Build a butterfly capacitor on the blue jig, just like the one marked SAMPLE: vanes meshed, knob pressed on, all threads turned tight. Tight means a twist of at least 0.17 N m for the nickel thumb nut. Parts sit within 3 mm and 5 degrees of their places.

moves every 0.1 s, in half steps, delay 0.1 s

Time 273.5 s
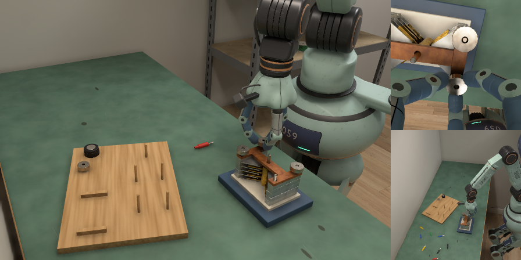C531 R539601407500600500494500600019t500483646i516508646m485508647e570478461

R498498498500568500500
R498498498500524502500
R498498500500504502500
hold
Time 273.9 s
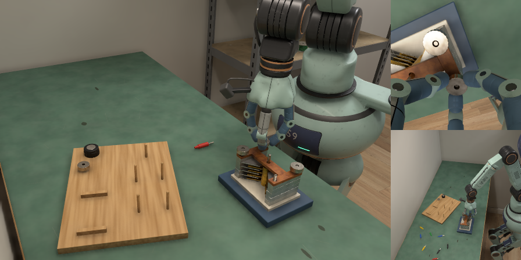C531 R539601407500600500536500593019t500483646i516509646m486508647e570478461

Rt500507497i492495496m509496496
R498498500498494500500t500502499i497498499m503499499
R498498500498490500500t500499500i501501500m499501500
R498498500500484500500t500497500i503502500m497502500
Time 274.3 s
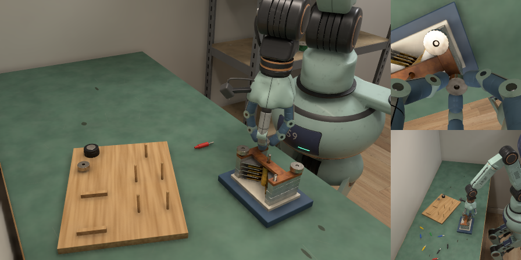C531 R539601407500600500534500594020t500482646i516509647m485508647e570478461

R498500500500472500500t500496500i504502500m497502500
R500500500500436500500
R500500500500402500500
R500500500500386500500m497502500
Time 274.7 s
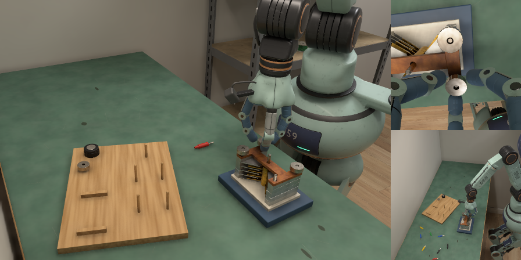C531 R538601407500600500498500600028t500478646i520511647m482510647e570478461

R498500500500382500500t500499500m498502499
R498500500500382500500
R498500502500382500500
R500500502500382500500
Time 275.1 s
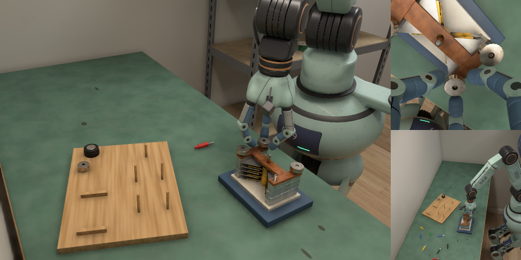C531 R538601407500600500421500561030t500477646i520511647m480512646e570478461

R500500500500382500500
R500500500500382500500
R500500500500384500500
R500500500500380500500
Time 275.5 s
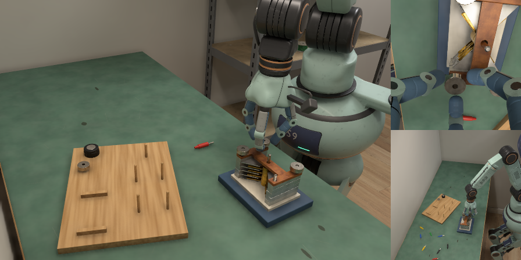C531 R538601408500600500403500476031t500477646i520511647m480512646e570478461

R500500500500384500500
R500500500500384500500
R500500500500382500500
R500500500500382500500
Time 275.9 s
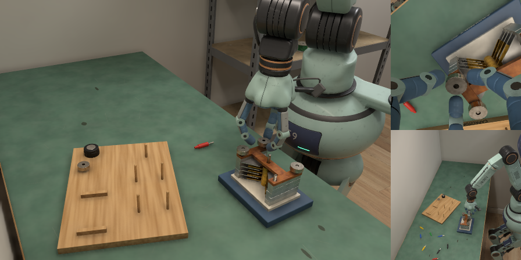C531 R538601408500600500458500409031t500477646i520511647m480512646e570478462

R500500500500384500500
R500500500500382500500
R500500500500382500500
R500500500500384500500
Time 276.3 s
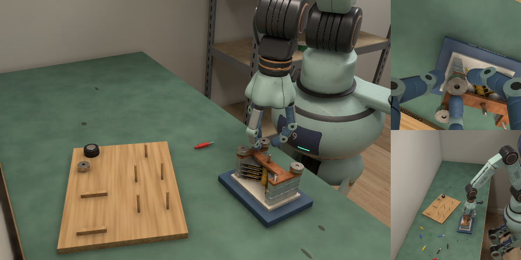C531 R538601408500600500546500411031t500477646i520511647m480512646e570478462

R500500500500384500500
R500500500500382502500
R500500500500380502500
R500500500500382500500
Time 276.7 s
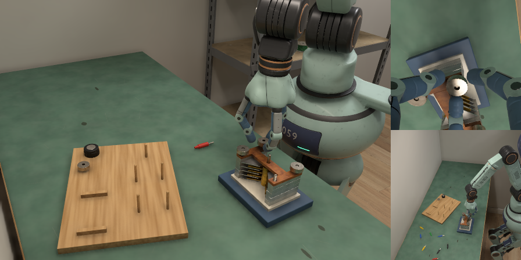C531 R538601408500600500598500479031t500477646i520511647m480512646e570478462

R500500500500382500500
R500500500500382500500
R500500500500392500500
R500500500500430500500
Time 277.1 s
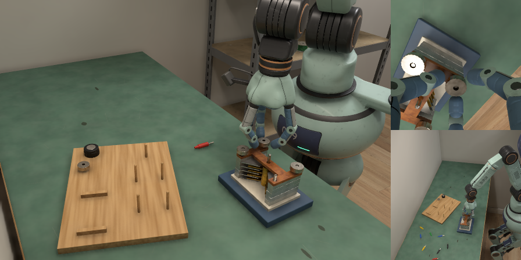C531 R538601408500600500578500563031t500477646i520511647m480512646e570478461

hold
R500500500500496500500
hold
hold
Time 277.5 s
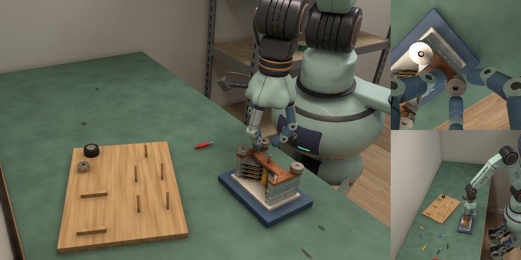C531 R538601408500600500563500578031t500477646i520511647m480512646e570478461

R500502498500504500500t500504501i495498500m504498501
R502502498500510500500
R502502498500516500500t500504500i495497500m504497500
R500502500500526500500t500506500i495497500m505497500
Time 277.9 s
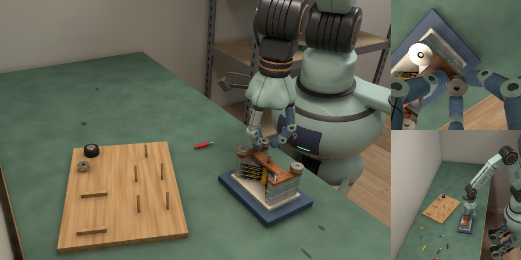C531 R538601407500600500567500574024t500480647i517510647m482511647e570478461

R500500500500562500500t500506499i499500499m505497499
R500500500500598500500t500505500m501499499
R500500500500614500500t500503498i493497497m505496497
R500500500500616500500t500506497i488494495m508493495
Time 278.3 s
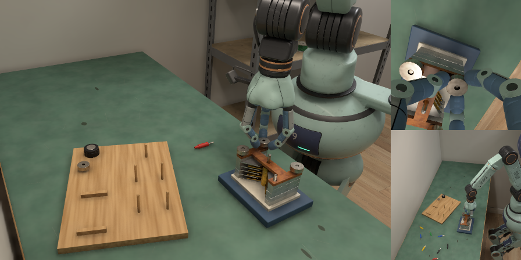C531 R538601407500600500596500528021t500484648i518510647m484511647e570478461

R502500500500618500500t500508495i485492493m512492494
R502500500500618500500
R500500500500618500500m511495495
R500500500500618500500t500509496i486494494m510495495
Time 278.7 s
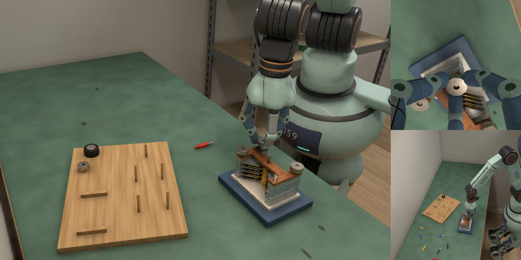C531 R538601407500600500582500442019t500483647i517508647m485508646e570478461

R500500500500618500500
R500500500500618500500
R502500498500620500500
R502500498500620500500
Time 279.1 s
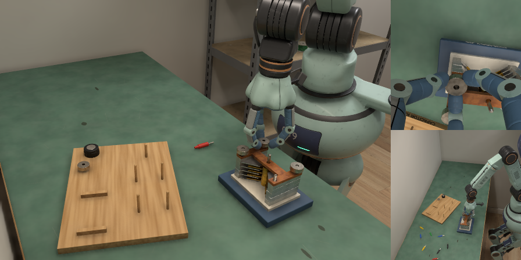C531 R538601408500600500506500400019t500483647i516508647m485508646e570478461

R500498498500618500500
R500498498498618500500
R500500498498620500500
R500500498500620500500i488494494m511497495
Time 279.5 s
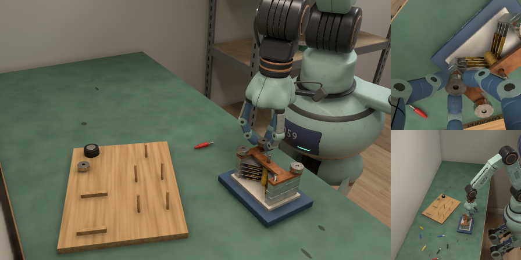C531 R538601408500600500426500433019t500483647i516508647m485507646e570478461

R500498498500618500500
R500498498498616500500
R499500496498620500500
R499498496500620500500
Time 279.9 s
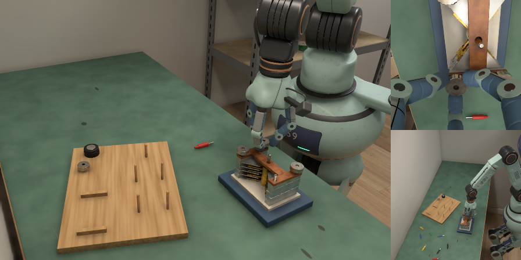C531 R538601408500600500401500517019t500483647i516508647m485508646e570478461

R499498496500616500500
R498500498500618500500
R498498498500616500500
R498498498500620500500
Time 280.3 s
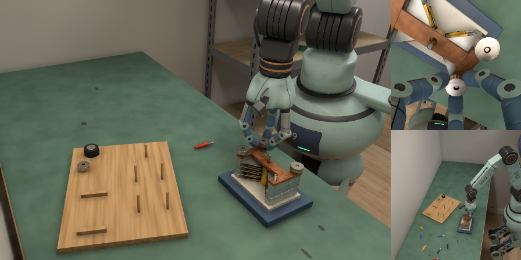C531 R538601408500600500451500587019t500483647i516508647m485509646e570478461

R498498498500620500500
R498498498500608502500
R498498498500568502500
R498498500500526500500
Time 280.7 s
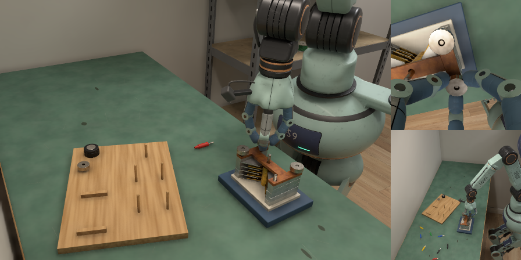C531 R538601407500600501531500595019t500484646i516508647m485509646e570478461

hold
hold
R498498500498494500500t500505498i494496497m506497498
R498496500498490500500t500499500i499500500m501500500
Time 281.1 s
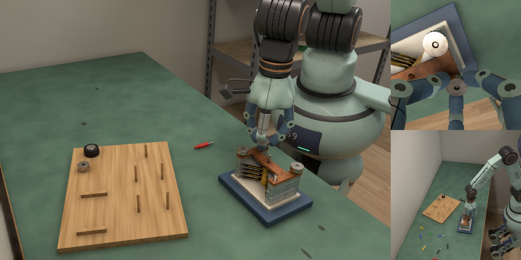C531 R538601407500600500535500594019t500484646i516508647m485509647e570478461

R498496500500484500500t500498500i502501500m498501500
R498498500500472500500t500496500i504502500m497502500
R500498500500436500500t500494500i505502499m496503499
R500500500500400500500t500495500m496503499
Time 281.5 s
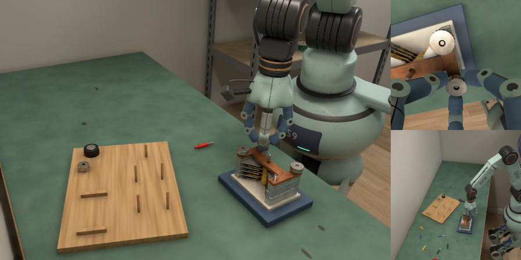C531 R538601407500600500517500599025t500480647i518510647m481511647e570478461

R500500500500386500500i502501500m498501500
R500500502500382500500i500501500
R500500502500380500500m501499500
R500500500500382500500
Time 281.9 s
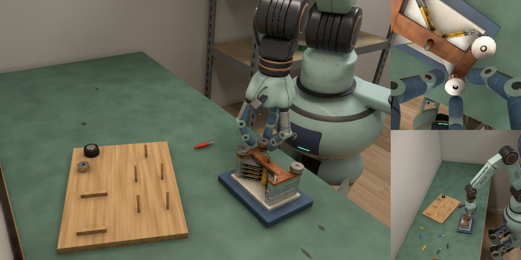C531 R538601408500600500436500577032t500476647i521512647m479512647e570478461

R500500500500384500500
R498500500500384500500
R498500500500380500500
R500500500500384498500
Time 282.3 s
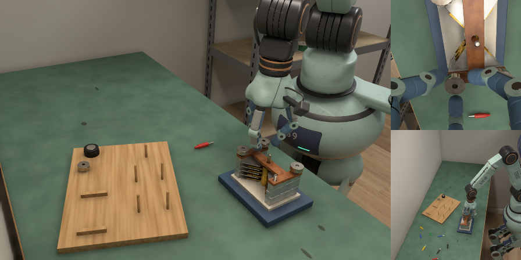C531 R538601408500600500400500498032t500476647i521512647m480512647e570478461

R500500500500384498500
R500500500500380500500
R500500500500380500500
R500500500500384500500
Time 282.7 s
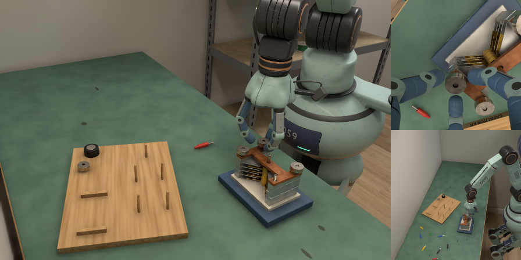C531 R538601408500600500439500421031t500476647i521512647m480512647e570478461

R500500500500382500500
R500500500500382500500
R500500500500382500500
R500500500500382500500
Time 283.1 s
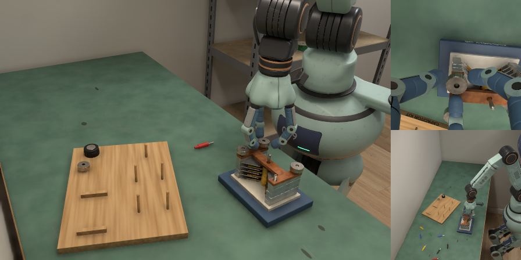C531 R538601408500600500524500403031t500476647i521512647m480512647e570478461

R500500500500382500500
R500500500500380500500
R500500500500382500500
R500500500500382500500
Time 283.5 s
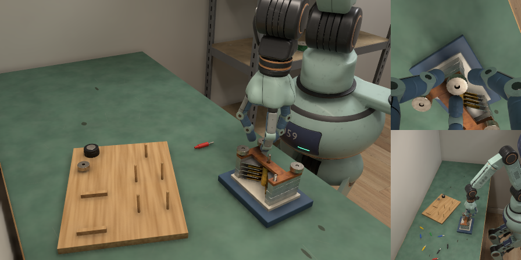C531 R538601408500600500591500459031t500476647i521512647m480512647e570478461

R500500500500382500500
R500500500500382500500
R500502500500382500500
R500502500500390500500
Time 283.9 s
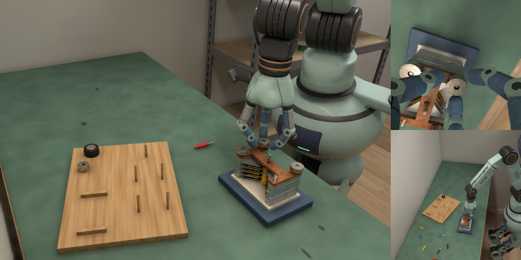C531 R538601408500600500589500545031t500476647i521512647m480512647e570478461

R500502500500432500500
R500502500500476500500
hold
hold
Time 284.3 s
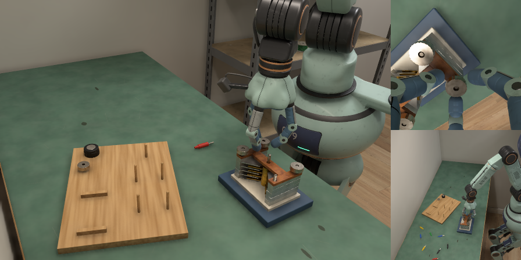C531 R538601408500600501563500578031t500476647i521512647m480512647e570478461

R502500500500506500500t500505500i495497500m504498500
R502500500500510500500
R502500500500514500500t500505500i495497500m504498500
R502500500500526500500t500505500i495497500m505497500
